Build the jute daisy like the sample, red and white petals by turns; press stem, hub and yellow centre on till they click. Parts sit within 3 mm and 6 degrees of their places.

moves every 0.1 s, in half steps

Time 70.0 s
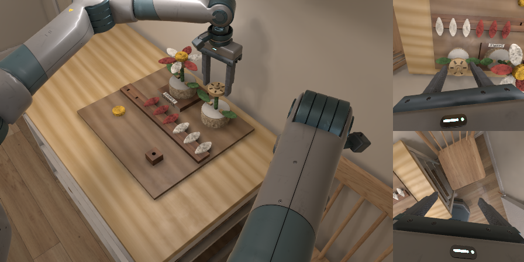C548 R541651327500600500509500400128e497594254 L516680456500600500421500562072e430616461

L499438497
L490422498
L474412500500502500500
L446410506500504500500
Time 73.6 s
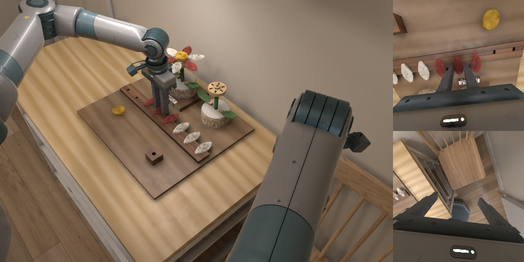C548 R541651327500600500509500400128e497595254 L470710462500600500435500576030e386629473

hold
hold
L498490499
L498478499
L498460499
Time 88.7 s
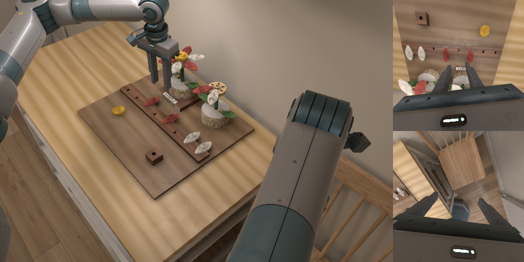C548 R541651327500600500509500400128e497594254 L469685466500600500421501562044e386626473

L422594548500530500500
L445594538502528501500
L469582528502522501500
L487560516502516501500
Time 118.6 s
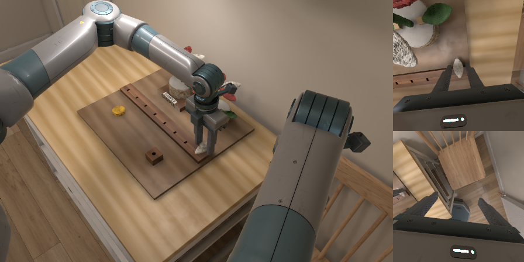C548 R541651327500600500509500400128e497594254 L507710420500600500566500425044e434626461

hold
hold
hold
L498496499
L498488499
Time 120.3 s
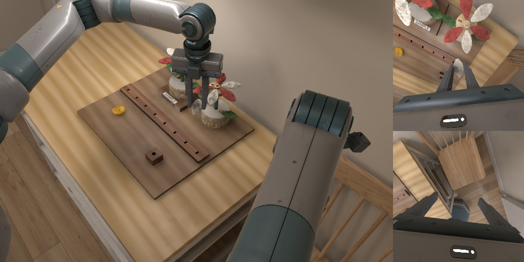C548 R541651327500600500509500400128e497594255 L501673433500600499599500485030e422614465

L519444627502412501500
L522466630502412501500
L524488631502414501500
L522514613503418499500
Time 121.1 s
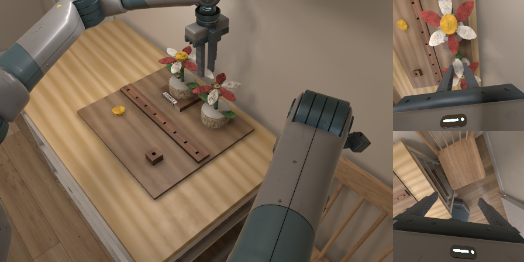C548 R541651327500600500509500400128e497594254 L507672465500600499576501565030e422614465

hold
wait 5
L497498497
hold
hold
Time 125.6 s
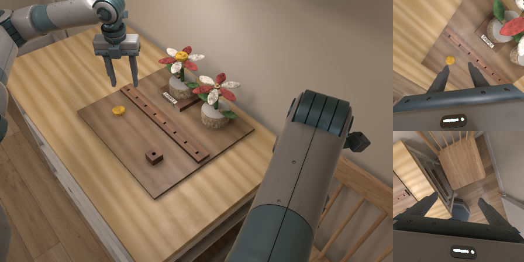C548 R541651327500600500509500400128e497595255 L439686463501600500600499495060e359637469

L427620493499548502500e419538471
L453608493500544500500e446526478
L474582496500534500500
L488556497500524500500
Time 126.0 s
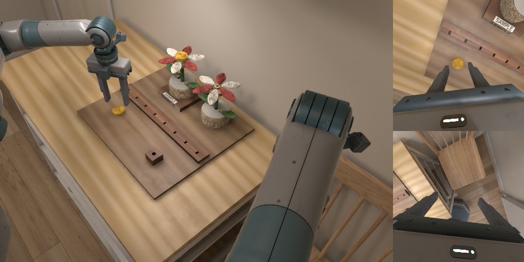C548 R541651327500600500509500400128e497595255 L432703463500600500596500471060e347643465

L494530498
hold
hold
hold
hold
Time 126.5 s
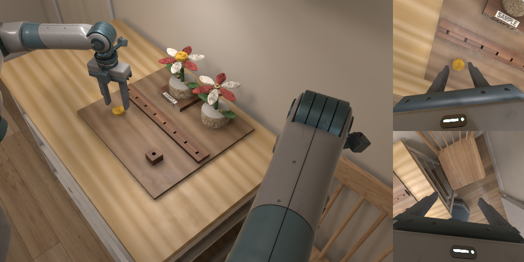C548 R541651327500600500509500400128e497595255 L432706463500600500595500468060e346643465

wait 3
L499512497
L499526497
L499536497
L497534497
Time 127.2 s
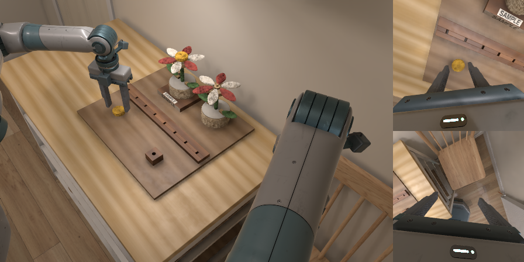C548 R541651327500600500509500400128e497595255 L432709463500600500595500468060e346642465

L499524497e500506500
hold
L498504499
hold
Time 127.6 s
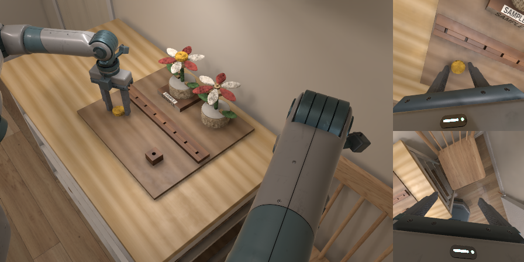C548 R541651327500600500509500400128e497595255 L432713463500600500595500468060e346643465

hold
hold
L499498497500500500465
hold
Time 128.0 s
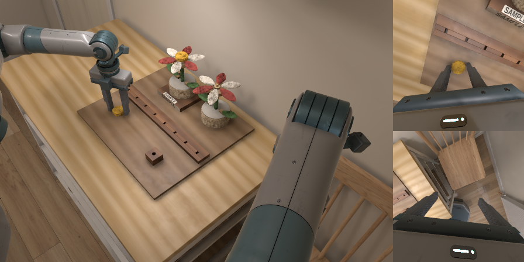C548 R541651327500600500509500400128e497595255 L432713463500600500595500468040e346643465

hold
hold
L498490499
L498474499
L498456488500504500500
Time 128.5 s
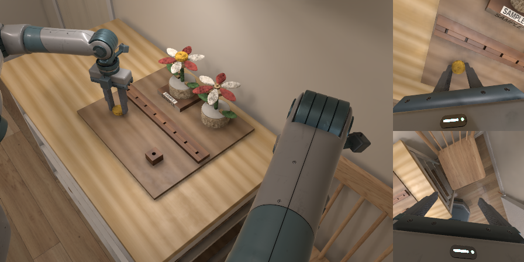C548 R541651327500600500509500400128e497595255 L432711463500600500595500468040e346643465

L499438471500508500500
L516424461500516500500
L549414460500526500500e565478525
L585412468500534500500e602462536
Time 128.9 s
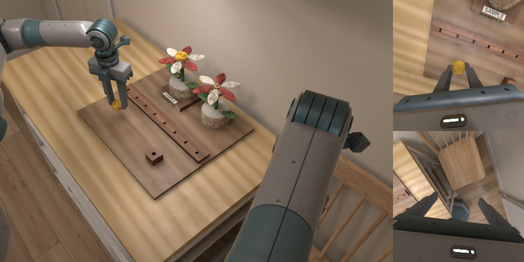C548 R541651327500600500509500400128e497595255 L436699457500600500591500459040e350641466

L610414476500540500500e627452538
L622420483500540500500
L626426488500540500500
L629430493501540498500
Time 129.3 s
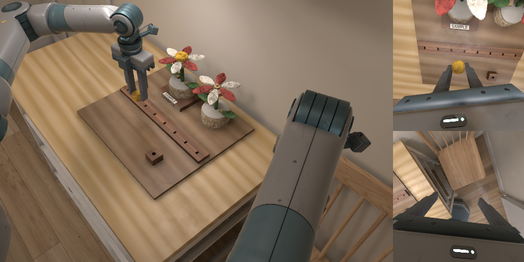C548 R541651327500600500509500400128e497595255 L456687455499600500579500439040e370633472

L632434494501540498500
L633438497501540498500
L637442498501540498500
L638446501501540498500e638440481
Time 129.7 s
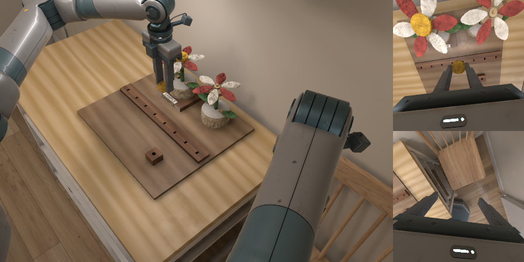C548 R541651327500600500509500400128e497594254 L478677455499600499563500423040e393622472

L638450501501540498500e634440474
L639454504501540498500
L641460504502540496500
L632472505502540496500
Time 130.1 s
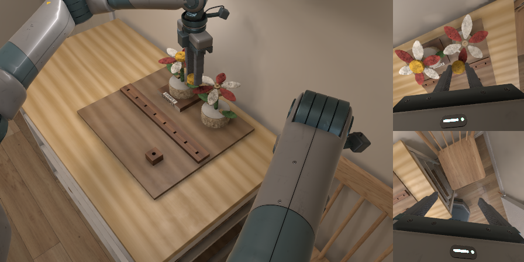C548 R541651327500600500509500400128e497594254 L501670456499600499544499410040e414613467

L620488504503538497500
L590502503503530499500
L558514502503522499500
L527516503501514498500
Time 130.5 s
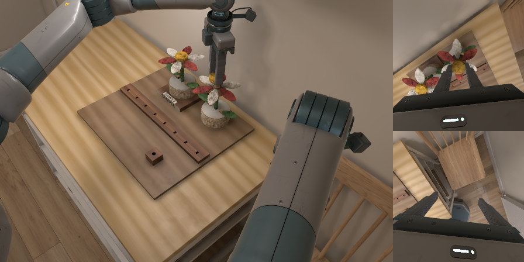C548 R541651327500600500509500400128e497594254 L516671456499600500528500404040e430610461

L510512502
hold
hold
hold
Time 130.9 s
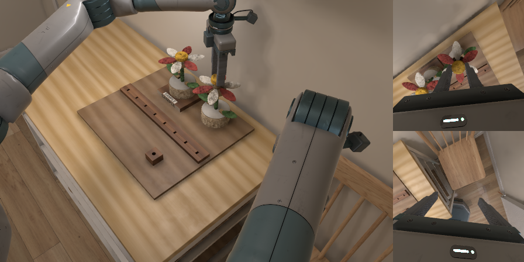C548 R541651327500600500509500400128e497594254 L517672457500600499526499404040e431611460

hold
hold
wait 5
L497500497
L497502497e506496496
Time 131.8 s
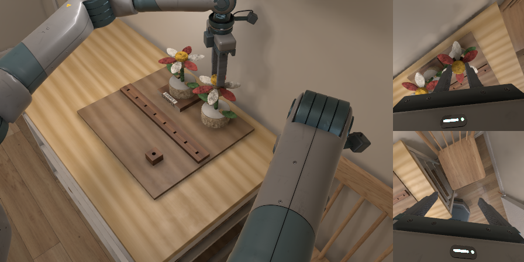C548 R541651327500600500509500400128e497594254 L517672456500600500526500404040e431611460

L497504497
L498504499
L499506497
L497510497
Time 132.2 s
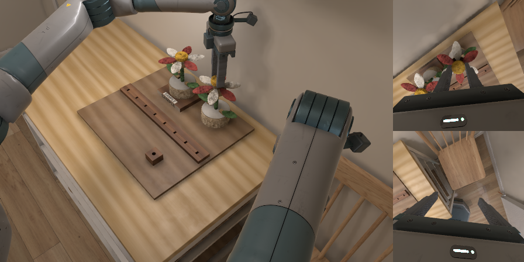C548 R541651327500600500509500400128e497595254 L517673456500600500526500404040e431611460

L497512497
L496510498
L498506499
hold
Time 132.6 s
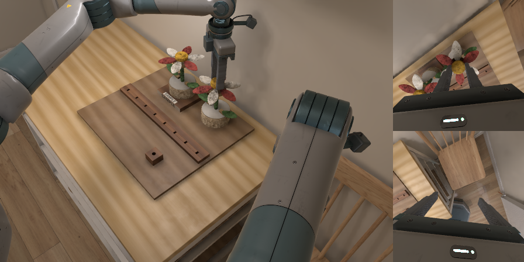C548 R541651327500600500509500400128e497594254 L516675456500600499526500404040e431612461

hold
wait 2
L499502497
L499506497
L499510497
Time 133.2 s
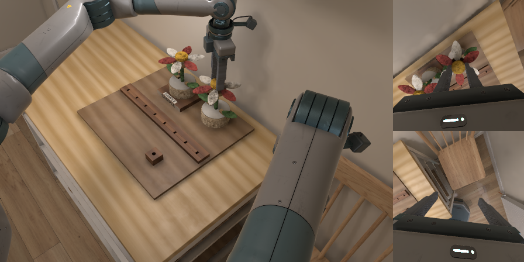C548 R541651327500600500509500400128e497595254 L516676456500600500526500404040e431612461

L498512499
L498516499
L498520499
L498524499
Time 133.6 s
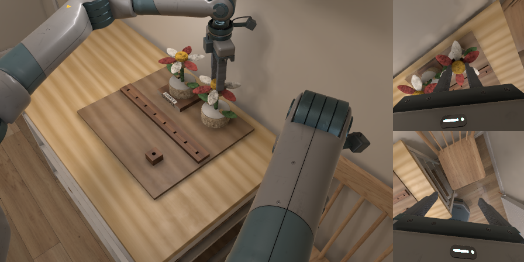C548 R541651327500600500509500400128e497595255 L516676456500600500526500404040e431612461

L498530499
hold
hold
hold
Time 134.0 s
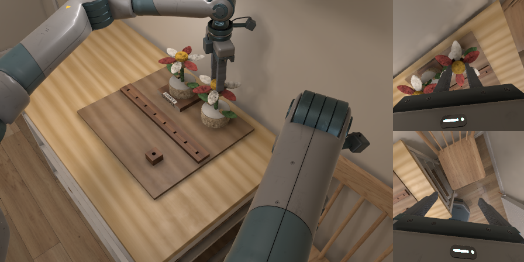C548 R540651327500600500509500400128e497595255 L516677456501600500526500404040e431613461

L500500500
hold
hold
L499500497
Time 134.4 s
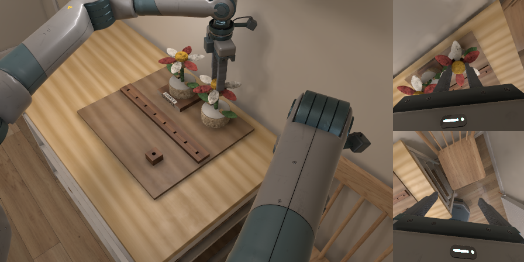C548 R541651327500600500509500400128e497595255 L517677456500600499526499404040e431613460

hold
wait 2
L499498497
L499494497
hold
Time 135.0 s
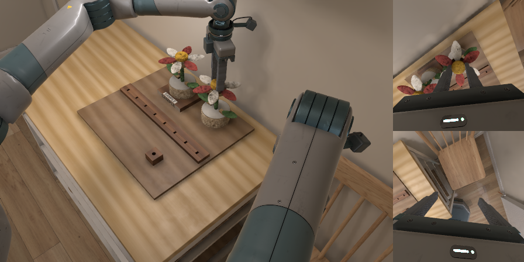C548 R541651327500600500509500400128e497595255 L517677456500600499526499404040e431613461

hold
hold
L497494497502500501540
L497494497502500501540
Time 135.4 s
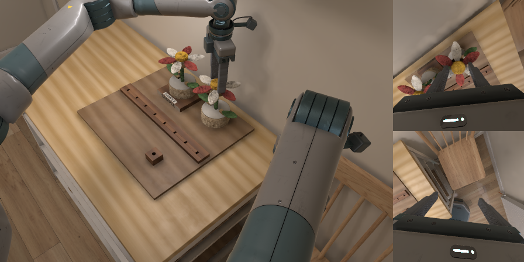C548 R541651327500600500509500400128e497594254 L517676456500600500526500404076e431613461

L497496497500500500540
L498498499500500500540
L498498499500500500527
hold
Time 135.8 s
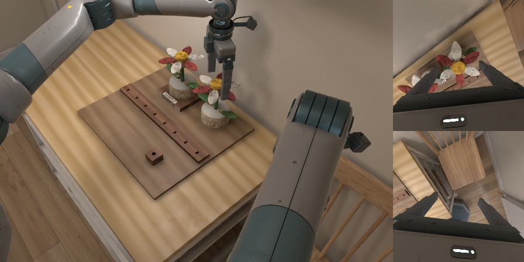C548 R541651327500600500509500400128e497594254 L517676456500600500526500404128e431613461

L497500497
L497516497
L497536497
L496564498
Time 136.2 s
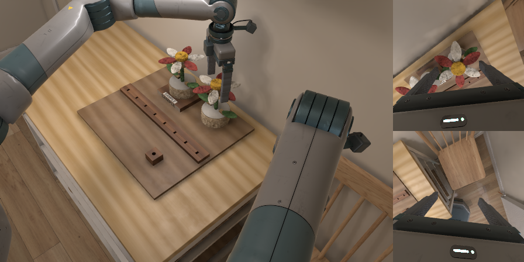C548 R541651327500600500509500400128e497594254 L517680456500600500526500404128e431614461

L496584498
L496594498e506532500
L497590497
L499570497501498498500
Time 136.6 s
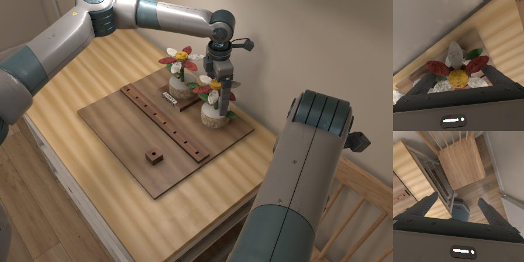C548 R541651327500600500509500400128e497594254 L516695456499600500526500404128e431619461

L497548497501496498500
L498524499501488498500
L498510499500484500500
L499500497500480500500
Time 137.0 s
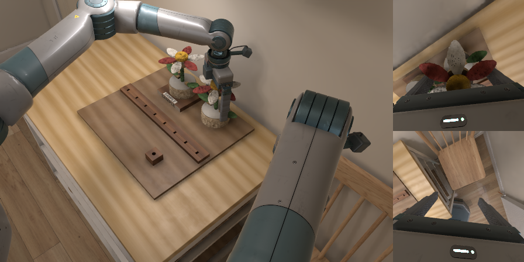C548 R541651327500600500509500400128e497594254 L516700456500600500532500405128e431621461

L499498497500482500500
L499498497500486500500
L498498499500490500500
hold
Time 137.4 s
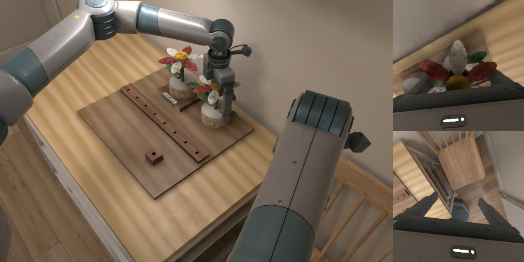C548 R541651327500600500509500400128e497594254 L516700456500600500539500408128e432621461

hold
L496498498500502500500
L497498497500508500500
L499496497500516500500
